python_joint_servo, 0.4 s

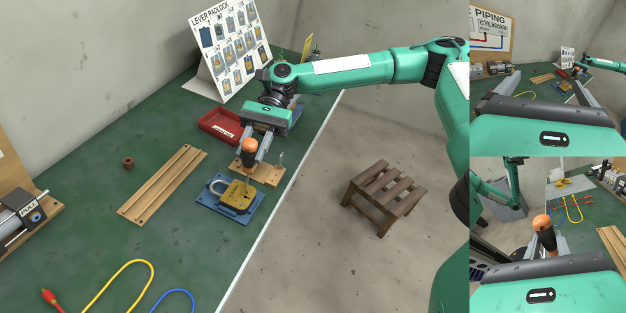R joints 89 95 -101 111 158 -61 95, 450 -378 203, 17 92 -35, 97 -22 -10, 32. L joints 26 16 -7 133 -109 69 -6, 507 68 316, 42 -90 -7, -89 -43 15, 110. Torso joints 593. Base. Camera 410 115 675, 10 -71 -70, -97 -21 7
right.servo_j([1.557, 1.651, -1.758, 1.930, 2.761, -1.067, 1.653])
right.gripper.move(0.032)
left.servo_j([0.447, 0.284, -0.129, 2.315, -1.901, 1.208, -0.104])
left.gripper.move(0.110)
torso.move(0.593)
base.move(0.000, 0.000, 0.000)

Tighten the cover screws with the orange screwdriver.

right.servo_j([1.548, 1.523, -1.738, 1.792, 2.761, -1.328, 1.567])
right.gripper.move(0.000)
left.servo_j([0.447, 0.284, -0.129, 2.316, -1.900, 1.208, -0.104])
